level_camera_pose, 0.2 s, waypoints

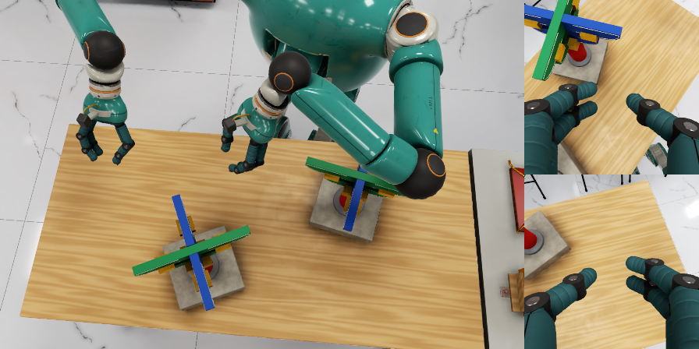R -343 925 410, -18 81 -55, -95 0 30, 30, tips 0 -25 145, 12 23 147, -12 23 146. L -67 873 385, -46 84 -27, -51 0 86, 30, tips 0 24 145, 12 -23 146, -12 -23 146. Base. Camera 1168, -1 93 37, 100 1 0
R414731353482581445405500530030t500500500i500500500m500500500 L483718346454584473449500586030t500500500i500500500m500500500 B500500500

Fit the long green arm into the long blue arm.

done
